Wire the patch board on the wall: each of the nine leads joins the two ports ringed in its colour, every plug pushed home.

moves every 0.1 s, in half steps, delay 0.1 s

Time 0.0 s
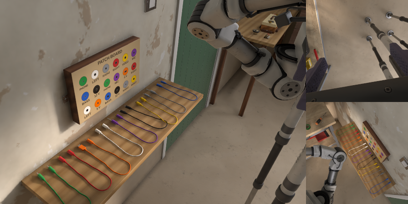C538 R584577364500600500536500593110e542562429

hold
B500503500
B500509500
B500518500
B500526500
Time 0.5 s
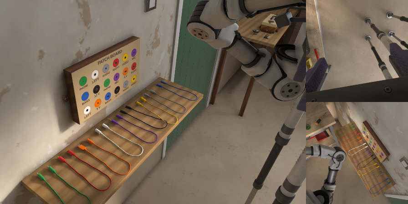C538 R584577362500600500536500593110e541562428

B499532500
B499535500
B500535500
B500532500
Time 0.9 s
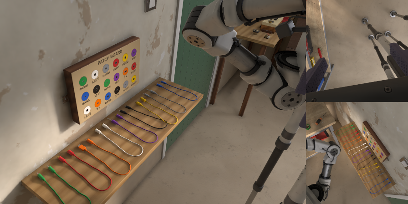C538 R579577348500600500536500593110e537562416

B500527500
B500520500
B500511500
hold
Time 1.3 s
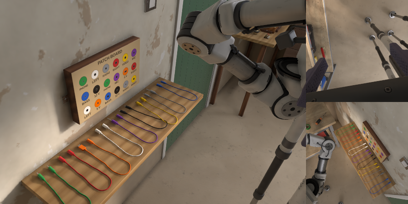C538 R574577337500600500536500593110e532562404

hold
R484508526501500503500e501500536 B500500500
R464520550502500505500e500504572
R446530570502500505500e501512599
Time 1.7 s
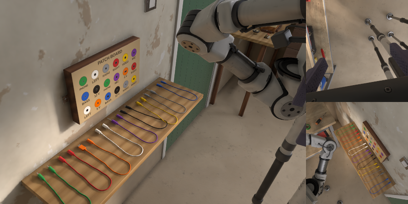C538 R572578341499600501536500593110e532562407

R437534585503498508500e509518614
R435536593504498511500e521518622
R434534595505498513500e534516623
R434532595506498516500e549512619
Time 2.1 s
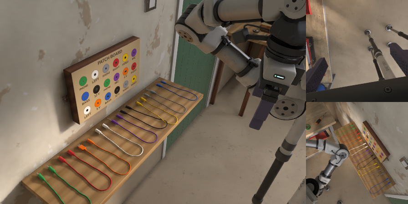C538 R558586360492600502535501594110e534566431

R433530597508498517500e558514613
R433524599509498519500e566514605
R434520600508498521500e570518596
R434516600508500521500e586514595
